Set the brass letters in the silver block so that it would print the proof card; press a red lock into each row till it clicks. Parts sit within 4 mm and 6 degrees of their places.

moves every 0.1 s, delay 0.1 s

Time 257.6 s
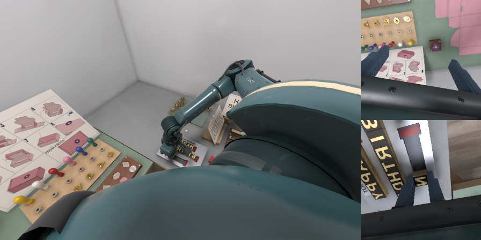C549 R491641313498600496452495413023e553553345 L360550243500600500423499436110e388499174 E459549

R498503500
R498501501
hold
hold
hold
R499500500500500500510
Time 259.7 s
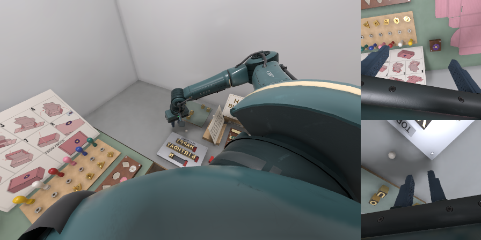C549 R495633358493599514409499459026e566545343 L360550243500600500423499436110e388499174 E459549

R508497564507526502500
R508498563507525501500
R509497564507526500500
R509497562507526500500
R509497562508526499500
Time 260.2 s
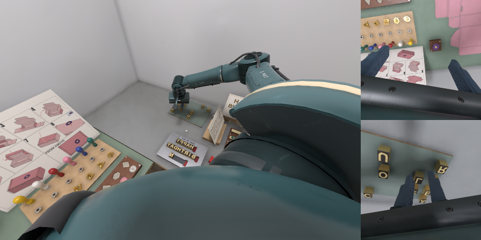C549 R500632392502596528400500506026e561547344 L360550243500600500423499436110e388499174 E459549

R509498560507525498500
R508500555506523498500
R508504546505519498500
R505507533504514498500
R503508520503508498500
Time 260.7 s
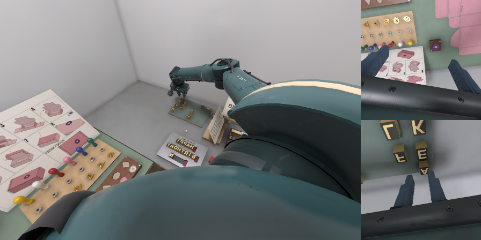C549 R506633422518592534412500547026e536554346 L360550243500600500423499436110e388499173 E459549

R501507509502503499500
R500505503
hold
R499500500500500500500
hold
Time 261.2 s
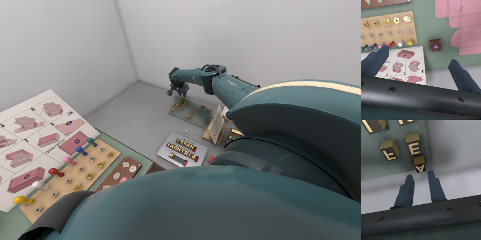C549 R506635424520591535413500550026e531557345 L360550243500600500423499436110e388500174 E459549

hold
R500508501
R500516502500501500500
R500520501
R500517500
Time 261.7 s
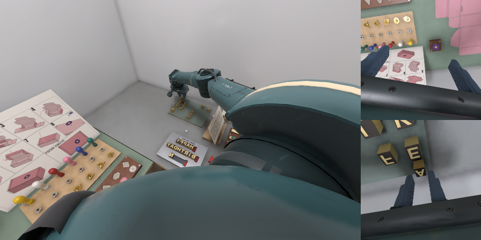C549 R506639425520592535414500551026e527559344 L360550243500600500423499436110e388499174 E459549

R501511500
hold
R500500500
hold
R500500500500500500474
